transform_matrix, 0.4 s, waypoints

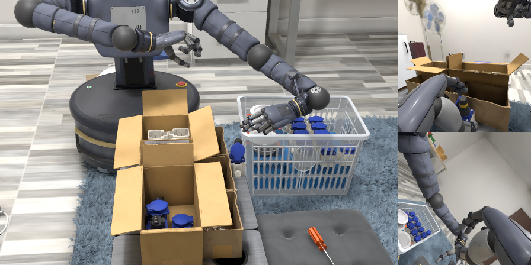R 452 205 610, 2 66 -75, -40 69 60, 30, tips 15 24 124, 24 69 125, 6 69 125, -10 40 66, -22 39 60. L 545 389 413, -25 -65 -72, -63 67 -39, 61, tips 15 -9 124, 23 -84 126, 7 -85 126, -10 -40 66, -21 -39 59. Camera 1984 111 1254, -86 7 -51, 7 100 1
right matrix: -0.916 -0.402 0.018 0.452 -0.291 0.691 0.662 0.205 -0.278 0.601 -0.750 0.610; gripper: 0.030; thumb: 0.015 0.024 0.124; index: 0.024 0.069 0.125; middle: 0.006 0.069 0.125; ring: -0.010 0.040 0.066; little: -0.022 0.039 0.060
left matrix: -0.736 -0.630 -0.249 0.545 -0.358 0.674 -0.647 0.389 0.575 -0.387 -0.721 0.413; gripper: 0.061; thumb: 0.015 -0.009 0.124; index: 0.023 -0.084 0.126; middle: 0.007 -0.085 0.126; ring: -0.010 -0.040 0.066; little: -0.021 -0.039 0.059

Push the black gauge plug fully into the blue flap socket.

right matrix: -0.916 -0.402 0.018 0.452 -0.290 0.691 0.662 0.205 -0.278 0.601 -0.749 0.610; little: -0.021 0.039 0.059
left matrix: -0.930 -0.298 -0.215 0.559 -0.191 0.892 -0.409 0.370 0.314 -0.340 -0.887 0.433; gripper: 0.060; middle: 0.007 -0.086 0.126
